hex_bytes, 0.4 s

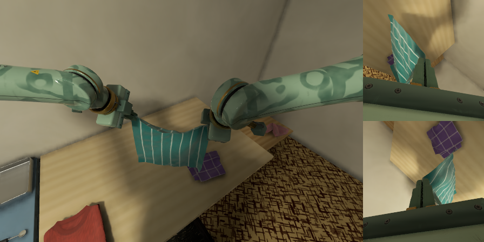R 92 334 348, -4 82 58, -15 57 -81, 2. L -161 334 394, 24 81 53, 15 -57 81, 2. Base. Head 0 42. Camera 1474, 0 67 74, 100 0 0

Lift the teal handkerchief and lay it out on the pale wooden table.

800800800800800800FFE800800800800800800FFF800800800800800
